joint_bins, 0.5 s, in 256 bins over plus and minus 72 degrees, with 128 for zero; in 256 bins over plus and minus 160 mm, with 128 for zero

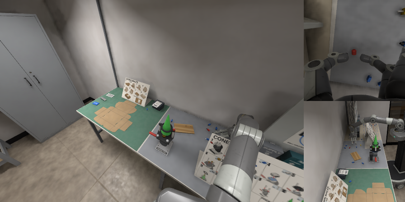R joints 25 74 -9 46 -10 71 -138, 715 -351 41, 0 0 -100, 6 100 0, 28, tips 0 -27 158, 30 124 157, 0 25 160, -30 121 160. Torso joints 843. Base. Camera 23 181 905, 75 22 -62, 28 -96 0

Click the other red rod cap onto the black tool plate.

128 131 129 125 127 128 126 47 128 128 128 128 128 128 128 128 128 128 129 126 128 128 128 128
